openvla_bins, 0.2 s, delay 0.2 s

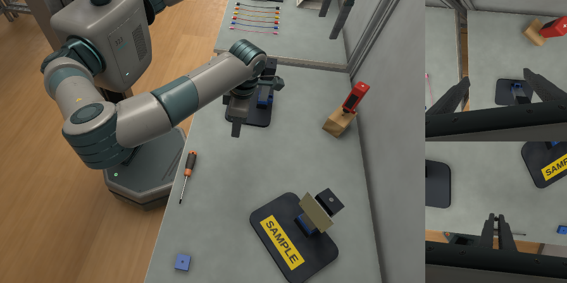R 71 -32 788, -1 57 82, -19 80 -56, 10. L 411 -419 930, 0 57 82, 3 82 -57, 128. Base. Camera 850, 1 -56 -83

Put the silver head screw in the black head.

144 94 139 128 128 128 0 128 128 128 128 128 128 255 128 128 128
